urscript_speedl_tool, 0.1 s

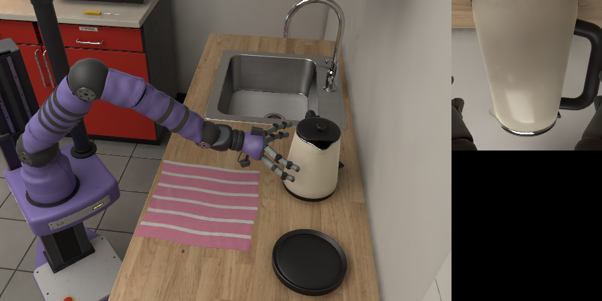R 194 763 898, 98 21 -3, 3 0 100, 126, tips 18 -95 132, 18 95 134, -18 97 132, -18 -94 134. Camera 887, 0 65 76, 100 0 0

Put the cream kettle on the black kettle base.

speedl(in_tool([-0.013, 0.001, 0.117, 0.00, 0.00, 0.00]), a=5)
rq_move(0)
set_thumb([0.000, 0.028, 0.026])
set_index([0.000, -0.022, 0.016])
set_middle([0.000, -0.041, 0.043])
set_ring([0.000, -0.024, -0.014])
